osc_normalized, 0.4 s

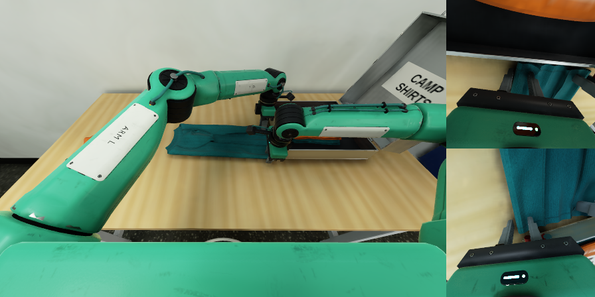R 478 -177 18, 19 -1 -98, 98 -5 19, 31. L 638 -179 18, -12 0 -99, -99 5 12, 32. Base. Head 0 50. Camera 132 -2 480, 64 0 -77, 0 -100 0

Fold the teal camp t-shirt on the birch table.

[0.004, 0.003, -0.019, 0.000, 0.000, 0.000, 0.52, -0.005, -0.001, -0.027, 0.001, -0.012, 0.000, 0.52, 0.000, 0.000, 0.000, 0.000, 0.000]
